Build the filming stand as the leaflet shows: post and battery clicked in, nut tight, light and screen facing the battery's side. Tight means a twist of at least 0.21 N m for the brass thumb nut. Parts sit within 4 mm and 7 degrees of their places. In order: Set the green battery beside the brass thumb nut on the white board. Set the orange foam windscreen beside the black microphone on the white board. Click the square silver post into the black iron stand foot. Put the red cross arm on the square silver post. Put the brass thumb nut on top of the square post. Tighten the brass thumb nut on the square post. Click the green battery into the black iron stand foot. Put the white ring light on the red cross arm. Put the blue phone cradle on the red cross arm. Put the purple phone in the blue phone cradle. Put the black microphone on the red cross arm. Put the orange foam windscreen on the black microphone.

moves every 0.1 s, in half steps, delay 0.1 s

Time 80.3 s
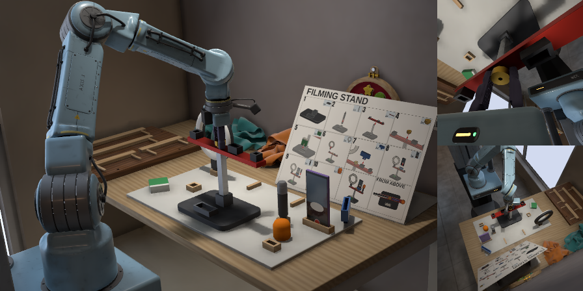C519 R492634631499600500517500402028e420553609

R498500500
hold
hold
R500500500500500500515
R500500500500500500509e496508506
Re494510508
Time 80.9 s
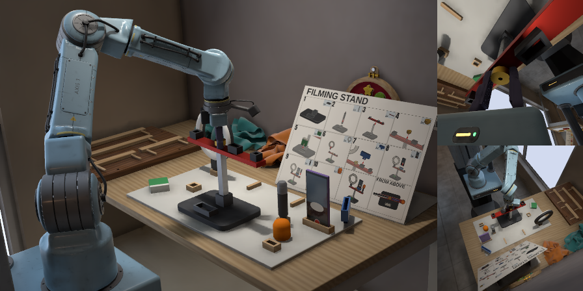C519 R492634631499600500508500400028e418555611

hold
hold
hold
hold
hold
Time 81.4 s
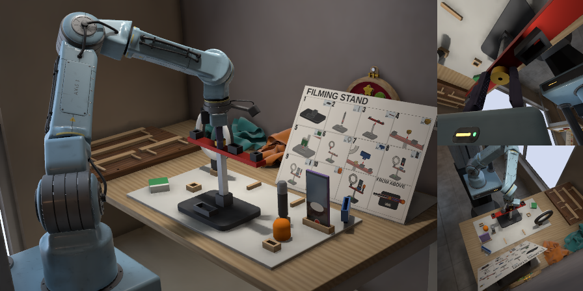C519 R492634631499600500508500400037e418556612

R500500498
R500500496e496506506
R502500496500488500500e500502504
R506500498500464500500
R510500500500436500500
